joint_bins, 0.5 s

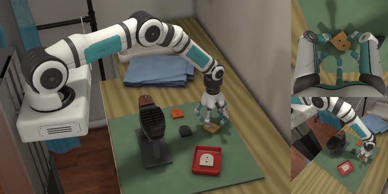R joints -27 81 59 0 41 -104, 635 298 861, -1 0 -100, -66 75 0, 75, tips 0 -48 146, 42 -14 146, 26 36 146, -26 36 146, -43 -14 146. Torso joints 913. Base. Camera 347 -1036 1988, 1 81 -59, 99 -8 -9

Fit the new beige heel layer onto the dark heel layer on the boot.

128 131 125 128 129 126 127 128 128 128 128 128 128 128 128 128 128 128 128 128 128 128 128 128 128 128
